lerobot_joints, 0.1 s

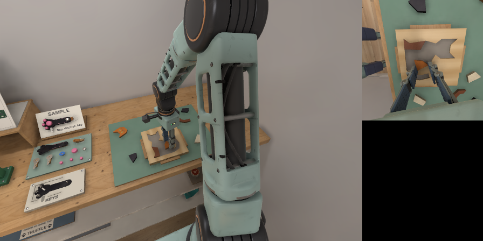R joints 17 29 17 116 -13 37 -95, 462 -17 48, 0 0 -100, 97 23 0, 36. Torso joints 395. Base. Camera -4 105 654, 66 -26 -71, -37 -93 0
{"j1.pos": 16.5, "j2.pos": 29.1, "j3.pos": 16.8, "j4.pos": 116.0, "j5.pos": -13.1, "j6.pos": 36.8, "j7.pos": -94.8, "grip.pos": 26, "t1.pos": 395.1, "forward.pos": 0.0, "left.pos": 0.0, "turn_left.pos": 0.0}

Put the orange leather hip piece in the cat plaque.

{"j1.pos": 16.5, "j2.pos": 29.3, "j3.pos": 16.7, "j4.pos": 116.0, "j5.pos": -13.2, "j6.pos": 36.7, "j7.pos": -94.7, "grip.pos": 37, "t1.pos": 395.0, "forward.pos": -0.1, "left.pos": 0.1, "turn_left.pos": 0.0}
